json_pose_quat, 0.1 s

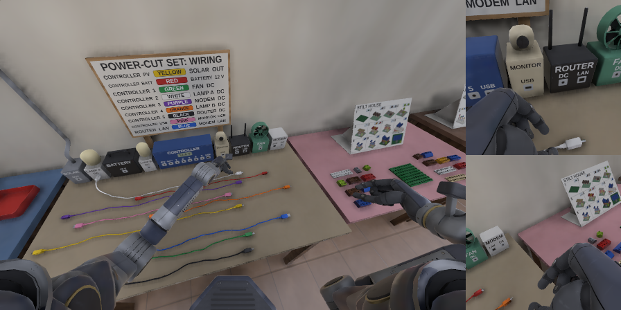R 359 -382 262, 45 56 -69, 78 -63 0, 9, tips 15 29 124, 15 64 126, 6 43 74, -10 40 66, -22 39 59. L 600 15 67, 19 -54 -82, -95 -32 0, 9, tips 15 -30 125, 15 -63 125, 6 -44 74, -10 -40 66, -21 -39 60. Base. Head 0 46. Camera 112 -1 673, 70 0 -72, 0 -100 0
{"right": {"position": [0.359, -0.382, 0.262], "rotation": [0.171, -0.830, -0.396, -0.353], "gripper": 0.009, "thumb": [0.015, 0.029, 0.124], "index": [0.015, 0.064, 0.126], "middle": [0.006, 0.043, 0.074], "ring": [-0.010, 0.040, 0.066], "little": [-0.022, 0.039, 0.059]}, "left": {"position": [0.600, 0.015, 0.067], "rotation": [0.175, 0.775, -0.555, 0.246], "gripper": 0.009, "thumb": [0.015, -0.030, 0.125], "index": [0.015, -0.063, 0.125], "middle": [0.006, -0.044, 0.074], "ring": [-0.010, -0.040, 0.066], "little": [-0.021, -0.039, 0.060]}, "base": [0.000, 0.000, 0.000], "head": [-0.001, 0.799]}

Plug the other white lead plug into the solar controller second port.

{"right": {"thumb": [0.016, 0.029, 0.124], "index": [0.015, 0.063, 0.126], "middle": [0.006, 0.044, 0.074], "little": [-0.021, 0.040, 0.059]}, "left": {"position": [0.602, 0.012, 0.064], "rotation": [0.176, 0.774, -0.557, 0.245], "index": [0.015, -0.064, 0.125], "middle": [0.006, -0.043, 0.074]}}
